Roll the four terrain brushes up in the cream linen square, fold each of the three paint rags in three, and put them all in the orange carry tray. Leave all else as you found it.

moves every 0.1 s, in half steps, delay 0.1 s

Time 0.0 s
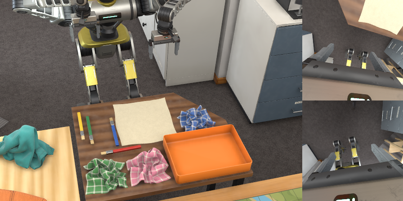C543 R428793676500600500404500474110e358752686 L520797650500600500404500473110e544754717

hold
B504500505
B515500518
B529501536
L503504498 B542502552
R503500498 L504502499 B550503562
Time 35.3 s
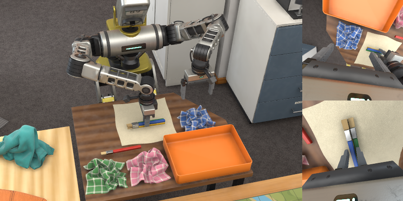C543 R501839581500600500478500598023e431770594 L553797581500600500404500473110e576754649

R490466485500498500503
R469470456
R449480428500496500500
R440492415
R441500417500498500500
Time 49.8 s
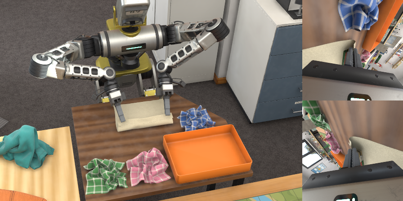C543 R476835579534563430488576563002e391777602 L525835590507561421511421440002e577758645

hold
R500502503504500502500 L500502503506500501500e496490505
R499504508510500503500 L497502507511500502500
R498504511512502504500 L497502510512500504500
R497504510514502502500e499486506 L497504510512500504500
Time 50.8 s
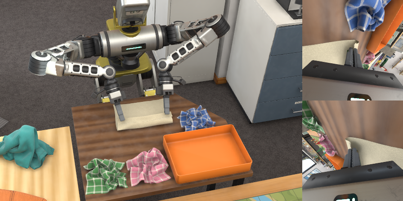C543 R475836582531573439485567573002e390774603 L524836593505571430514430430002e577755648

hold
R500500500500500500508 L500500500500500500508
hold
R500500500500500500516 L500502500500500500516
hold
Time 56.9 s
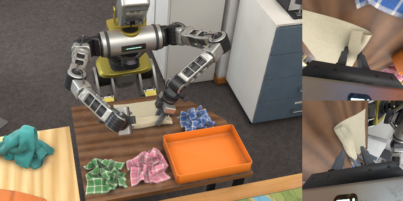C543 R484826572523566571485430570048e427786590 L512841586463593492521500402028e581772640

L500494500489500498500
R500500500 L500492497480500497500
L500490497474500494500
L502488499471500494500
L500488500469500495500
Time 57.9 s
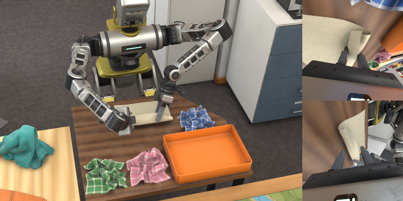C543 R484826572523566571485430570048e427786590 L512837585472585455519458411028e581760648

L500494497469500495500
L500494497469500495500
L500492497470500496500
L499492498478500496500
L499494498483500497500
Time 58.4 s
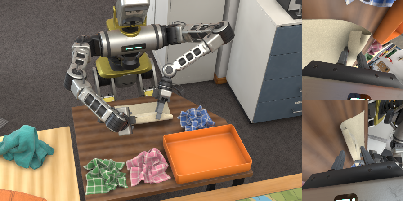C543 R484826572523566571485430570048e427786590 L513836585476571433516435426028e585765648

hold
hold
hold
hold
R503506505
R508512511
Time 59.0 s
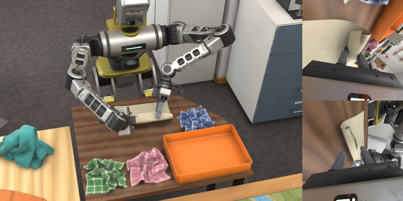C543 R484826572523566571485430570048e427786590 L512835585477566428515430431028e586767648

R512522524501502502500
R516528533501500502496
R515532536500500500500e484498502
R514532537e483502500
R508524529e487502499
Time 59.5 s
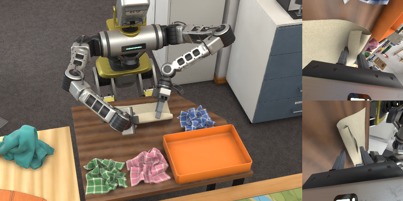C543 R488832579523566572486429569044e424786590 L512835585477566428515430431028e585767648

R505516518500500500494e491502501
R503508508
R501504502500500500494
hold
R502500499500500500494
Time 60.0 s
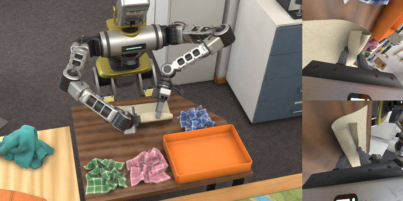C543 R489836583523566571486430570032e422787590 L512835585477566428515430431028e585767648

hold
R500500500500500500494
hold
R500498500500500500494
hold
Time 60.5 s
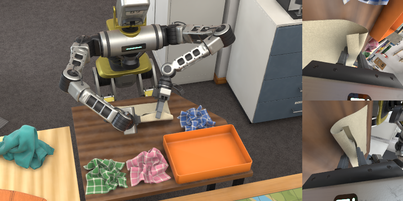C543 R489836583523566571486430570024e422787590 L513835585477566428515429431028e586767648

R503498500500500497494
hold
hold
R504498502500502500500
hold
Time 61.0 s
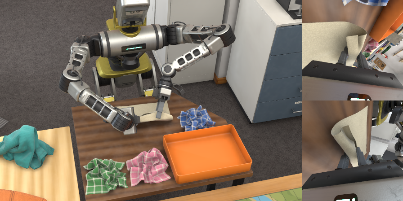C543 R489836583523566572485430570023e422787590 L513835585477566428515430431028e586767648

hold
hold
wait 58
L497500500500500500515
hold
hold
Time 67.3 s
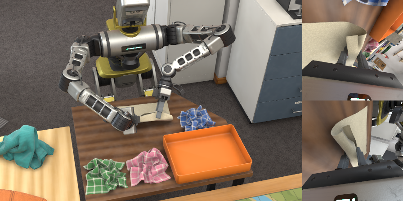C543 R489836583523566571486430570023e422787590 L513835585477566428515430431042e586767648

L501496504
R500500500 L503488515
L508478526e508476526
R500500500497500500504 L510468535503500500503e514468537
R500500500493500497500 L512468531507500500500e512470538
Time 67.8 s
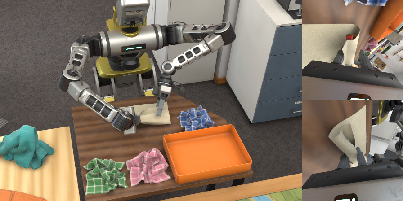C543 R489836583523566571486430570023e422787590 L513832588477566428515430431043e586764651

R500500500490500497500 L511476519511500502504e507472534
R499504498485500496500 L510484508517500503500e500472527
R500506497477498494500 L510488500523500506500e493470522
R500508497469498495500 L509490496531500505500e489472515
R500510497465500493500 L509492491535500507500
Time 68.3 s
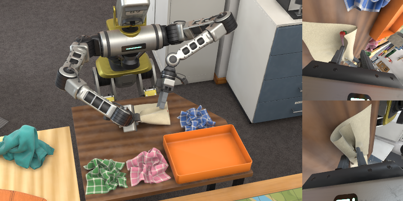C543 R489837583525574562484440578022e418784591 L516826592475574437517440422050e588757659

R500510497465502493500 L504492492536500509500
R502508496465502493500 L503494493535500507503
R501508494467500494500 L503498493533500506500
R499508496468500493500 L501498492532500507500
R499508496469500495500 L501498492532500507500
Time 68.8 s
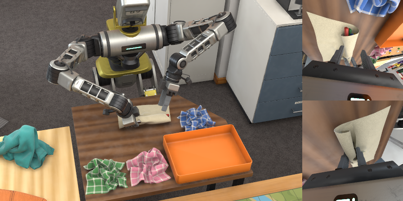C543 R490839582531588536481469593022e409778594 L518824590470588463520468407053e586757657

R500506497469500495504 L501498492532500507500
R500504497469500495500 L502500489532500507500
R500504497469500495500 L502500489531500505500
R500502497471500494500e482474515 L502500489531500505500
R500498497470500492500 L502500489529500506500
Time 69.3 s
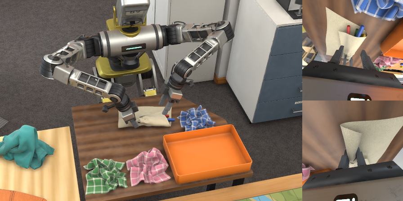C543 R490841581536593509480498598021e403774597 L518824587464593491521498402053e584764648

R500494497468500493500 L504502488530500508500
R500492497469500495500 L502504489532500507500
R499492496469500495500 L502504489531500505500e465516464
R499492496469500495500 L501504492531500505500e464518466
R500492497468500493500 L500504493529500506500
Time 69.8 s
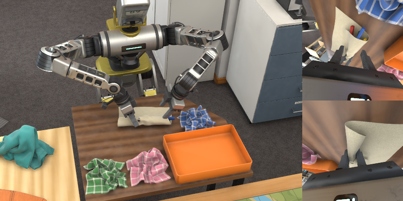C543 R490840580541589483480527594021e400767601 L519824584458589517520528406053e576769638

R500492497468500493500 L500506493529500506500
R500492497471500494500 L497506492531500505500
R500492497471500494500 L497508492531500505500
R500492497468500493500e498510497 L494512492531500505500
R500490497468500493500 L493512493531500505500
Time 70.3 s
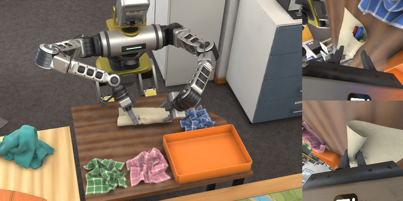C543 R490838580546578459483554582021e398766603 L519826582453578542517554418053e566778628

R500490497474500494500 L494512495526500506500
R500492497482500495500 L495508496518500505500
R502496499489500498500 L497504500510500503500
R502498499494500499500
hold
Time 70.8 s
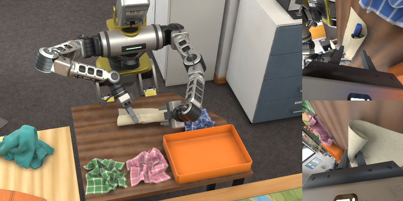C543 R490836579550566444485570569021e398769601 L517828581450565556514571431053e553789622

hold
hold
R500502500506500501500
R500502500514500502500
R500504500525500504500
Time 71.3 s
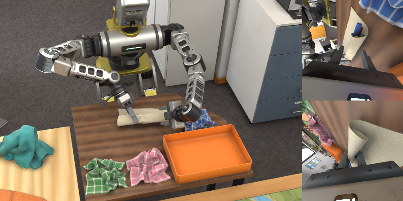C543 R490836579549567445485569571021e398769601 L517828581450565556514571431053e553789622

R500504500533500506500
R499504498535500507500e501490504
R500506500537500508500
R500508500537500508500
R500506497536500506500
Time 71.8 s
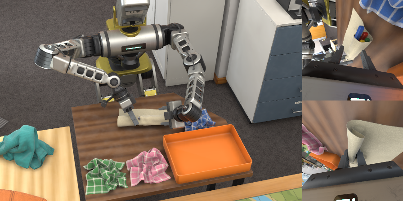C543 R490838579544584468482543589021e398766603 L517828581450565556514571431053e553788622

R500510500537498508504
R502510499537498508500
R502510499537500508504
R500508500537500508500
R500504500536500506500
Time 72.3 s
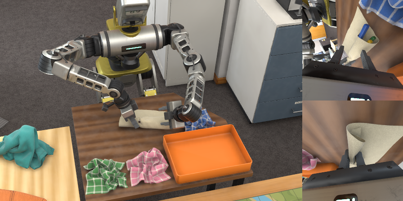C543 R490840578538592499480509598018e402770599 L517828581450565556514571431053e553789622

R500502500535500507500
R500500500528500505504
R500500500520498503526 L500500500502500499500
hold
hold
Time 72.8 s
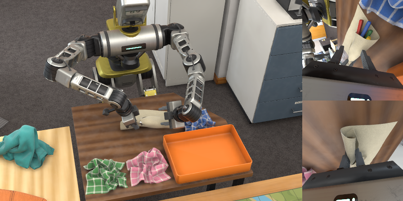C543 R490840578534591523480483596031e407776595 L517828581450565557515571431053e553789622

hold
hold
hold
hold
R498488497 L503498500497500500500
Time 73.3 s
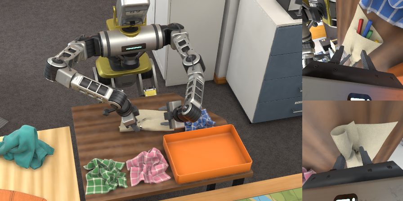C543 R490840578533591523480483596041e407776595 L517828581450565557515571431053e552789622

R494474495500500500503 L506492501493500500500
R489456491497502500500 L511486502487500499500
R484444487 L516482501483500497497
R479446488496500501500 L520482503479500495500
R476458490494498499500 L521484505478500493500
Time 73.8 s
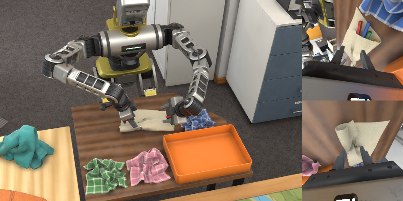C543 R487830576534592521481485597044e405773597 L520825582451572550516563424050e559784624

R474468494494498499500e479482515 L519486506478500493500
R472474495496500501500 L520486508477500494500
R470478496494500502500 L523488508475500493500
R468482496495500503500 L524488510474500491496
R467484499495498503500 L524488513473502490500e537460542
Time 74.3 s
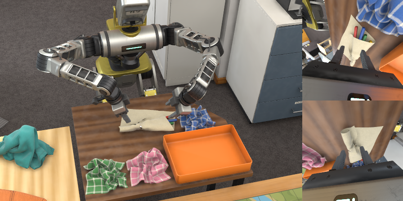C543 R480822574533593516480490597044e399769600 L526821584456584532519544412050e572774633

R466486500493498505497 L525488514472502488495
R462488502492500506500 L526490516472500488500
R462490505492500506500 L527492518472500488500
R460492506493498507500 L528494519470500485500
R459494507491498509500 L528494519471500484497
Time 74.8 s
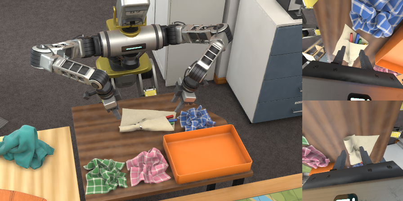C543 R470819575529595510479496598041e392768605 L532819588467594509522516404043e583765646

R467496506493498507500 L523496516476500487500
R479498505 L515498511484500492500
R490500502498500501500 L506498505492500496500
R496500501
L500500500
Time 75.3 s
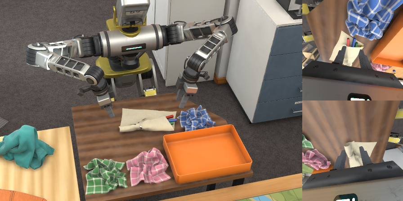C543 R463818576525597506479499598041e387768608 L537818591475597493523498403040e589761656

hold
R502502503500500500494 L500502500500502500494
R509506516498500504500 L496506505500502497500
R517514535499500508494e512484499 L494514512503500493494
R527524559496500512500e520476498 L488524521504500488500
R535532573496500515494e530474494 L485532528504500485494
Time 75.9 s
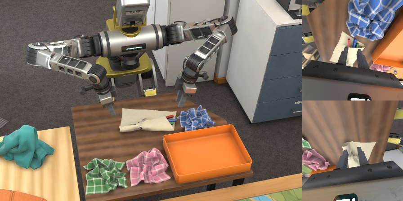C543 R465819580522597506478499598029e388766608 L536819592477597494522499402028e588761656

R536536575496500515500e541476488 L485536528504500485500
R533538567498500514494e547476487 L487538524504500485494
R527538556496500512500 L488538521505500487500
R521538547496500512494 L489538515504500488494
R516538533498500511500 L494538512503500490500
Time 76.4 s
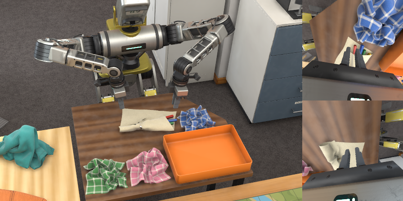C543 R474829598509600502479500598017e399760605 L532829599491600498522500402016e584758653

R512538524499500508496 L494538509501500492500e482498485
R510538518499500506500 L495538506501500492500
R508536514499500506500 L496534505
R505528507 L500528503502500496500
R502520503 L501520502500500497503
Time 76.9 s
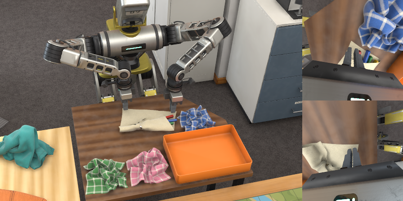C543 R477839604501600500479500598004e409759602 L531839601499600500522500402009e580759648

R498510501500500500500 L500510500500500500503
L500502500500500500496
hold
hold
hold
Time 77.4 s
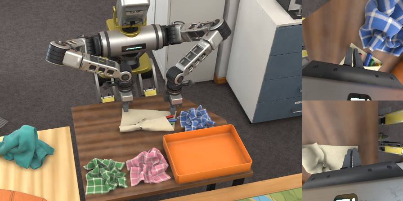C543 R477842605500600500479500598004e410760601 L531842601500600500522500402006e579759647

hold
L500502500
R500502500 L500504500500500500504
L500504500500500500504
R500504500 L500504500
L498506504500500500497
R497502502 L496506508
